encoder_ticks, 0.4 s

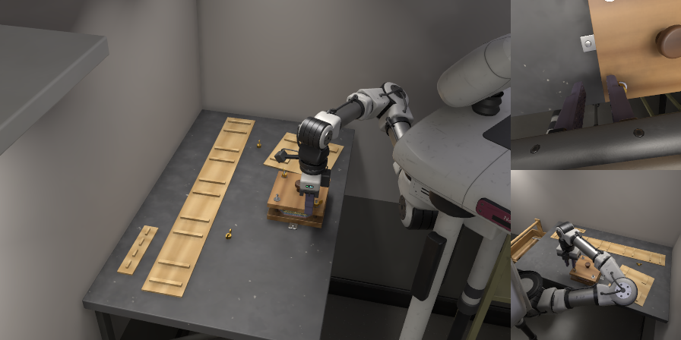R joints 41 102 -63 139 118 -99 65, 478 145 81, 0 -1 -100, 61 -79 1, 28. Torso joints 518. Base. Camera -222 960 987, 60 -53 -60, -66 -75 1
2516,3206,1332,3626,3394,926,2783,28,518,0,0,2048

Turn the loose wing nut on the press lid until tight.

2596,3212,1343,3647,3407,938,2622,28,518,0,0,2048
